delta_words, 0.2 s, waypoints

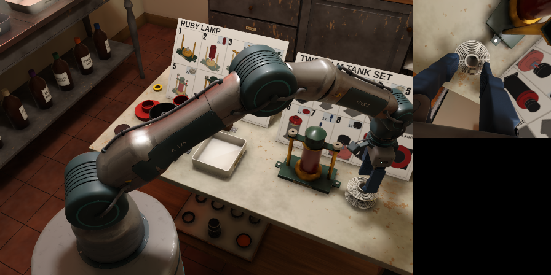R 407 855 707, -1 100 7, 7 -7 100, 46. Base. Camera 945, -3 70 71, 100 5 0

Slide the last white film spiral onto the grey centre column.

R left 1 down 14 near 3 B500500500
